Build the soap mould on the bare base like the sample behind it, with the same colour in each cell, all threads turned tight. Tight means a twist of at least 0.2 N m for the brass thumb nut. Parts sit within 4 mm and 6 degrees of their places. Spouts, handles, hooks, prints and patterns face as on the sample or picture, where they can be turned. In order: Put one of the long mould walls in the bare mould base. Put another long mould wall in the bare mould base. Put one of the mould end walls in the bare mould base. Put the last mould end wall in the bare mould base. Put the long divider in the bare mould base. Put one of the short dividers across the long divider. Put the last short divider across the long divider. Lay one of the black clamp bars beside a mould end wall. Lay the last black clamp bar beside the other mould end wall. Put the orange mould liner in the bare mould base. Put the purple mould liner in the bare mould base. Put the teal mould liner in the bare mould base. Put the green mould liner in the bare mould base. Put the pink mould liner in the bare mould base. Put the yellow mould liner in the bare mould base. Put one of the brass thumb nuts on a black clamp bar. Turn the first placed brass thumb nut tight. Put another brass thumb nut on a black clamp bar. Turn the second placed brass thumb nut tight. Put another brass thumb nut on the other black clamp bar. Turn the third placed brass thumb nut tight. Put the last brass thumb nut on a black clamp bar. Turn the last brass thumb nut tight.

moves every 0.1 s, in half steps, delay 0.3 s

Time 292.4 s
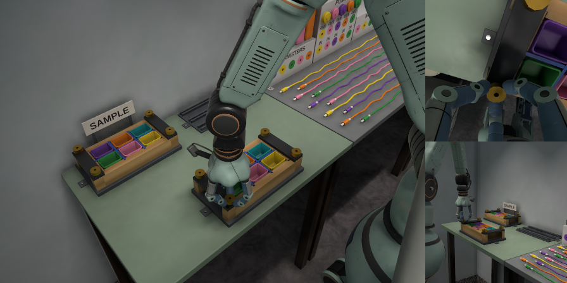C542 R504657381501600500591499541018t500483646i514509646m484508647e548520374

R500498500500508500500t500496500i504503500m497502500
Rt500492500i507504500m493504499
Rt500494500i506503500
Ri503501500m497502500
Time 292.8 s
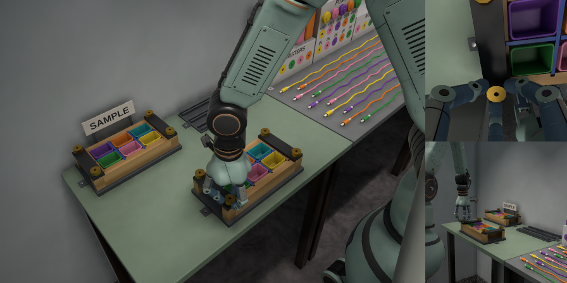C542 R504657381500600500600500507024t500480646i517511646m482510647e548520374

R500500500500492500500t500496500i504501500m496503500
R502500501500478500500
R503502500500456500500
R501502498500426500500
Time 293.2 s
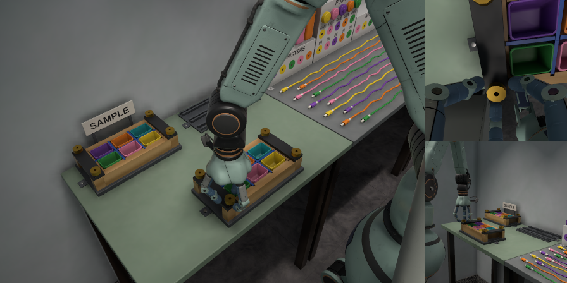C542 R504657381500600500600500508037t500474646i523514646m477513647e548520374

R500500500500406500500
R500500500500400500500
R500500500498400499500
R500500500498396499500
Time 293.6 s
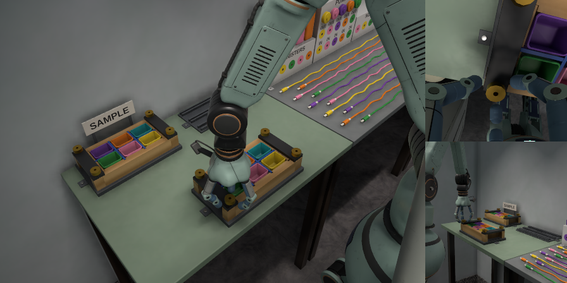C542 R504657381500600500587500549043t500471646i526514646m474515646e548520374

R500500500500396500500
R500500500500398500500
R500500500500400500500
R500500500500398500500
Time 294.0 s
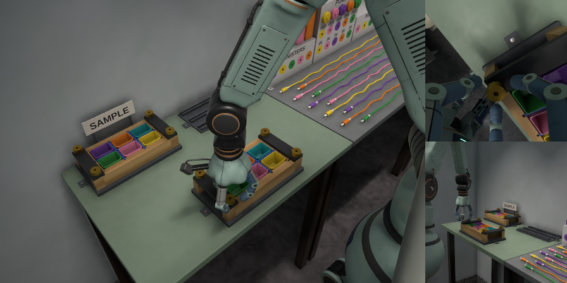C542 R504657381501600500528500596043t500471646i526514646m474515646e548520374

R500500500500400500500
R500500500500398500500
R500500500500396500500
R500500500498398499500
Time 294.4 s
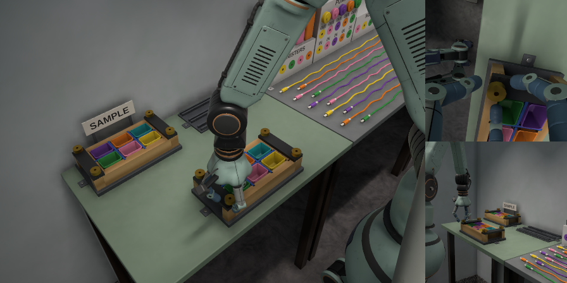C542 R504657381500600500454500589043t500471646i526514646m474515646e548520374

R500500500498398499500
R499500502500400500500
R500500500500398500500
R500500500500398500500
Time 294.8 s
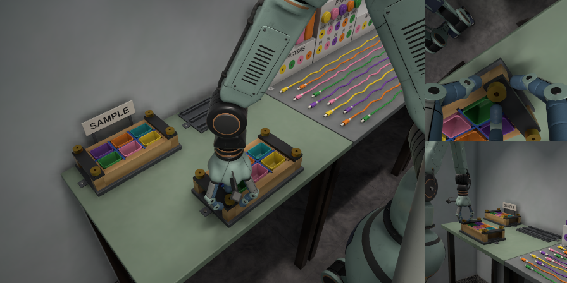C542 R504657381501600500405501530043t500471646i526514646m474515646e548520374

R500500500500400500500
R500500500500398500500
R500500500500398500500
R500500500500398500500
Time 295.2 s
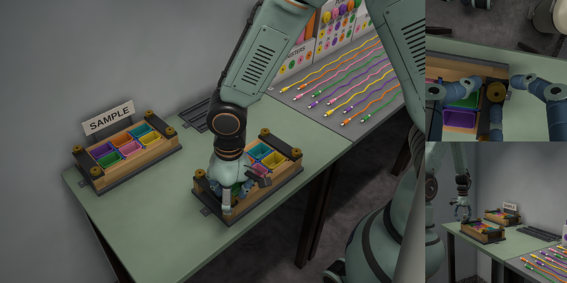C542 R504657381500600500410500456043t500471646i526514646m474515646e548520374

R500500500500396500500
R500500500500398500500
R500500500500400500500t500505500i496498500m504498500
R500500500500400500500
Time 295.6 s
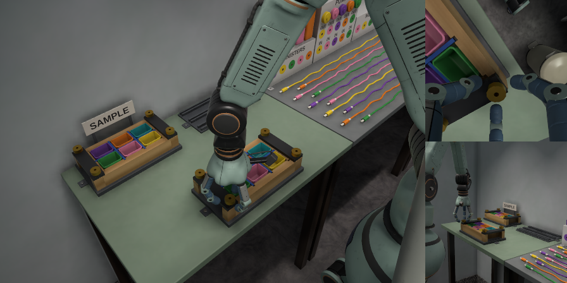C542 R504657381500600500468500405043t500471646i526514646m474515646e548520374

R500500500500400500500t500505500i496498500m504498500
R500500500500400500500t500505500i496498500m504497500
R500500500500404500500t500505500i496498500m504497500
R500500500500412500500t500505500i496498500m504497500
